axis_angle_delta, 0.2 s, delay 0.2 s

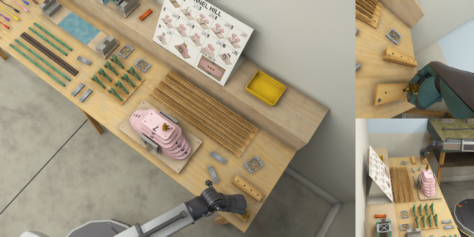R 704 -313 39, -14 -20 -97, 81 -58 0, 18, tips 16 31 122, 24 65 123, 6 63 123, -8 30 72, -17 30 63. Base. Camera 459 -207 1386, 27 23 -93, 66 -75 0

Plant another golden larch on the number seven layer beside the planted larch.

position: 0.1 0.0 1.0; gripper: 0.3; thumb: 0.1 0.8 -0.3; index: -0.1 -0.4 -0.1; middle: 0.0 -0.6 -0.2; ring: 0.0 -0.1 -0.5; little: 0.1 0.0 -0.3
base: 0.0 0.0 0.0
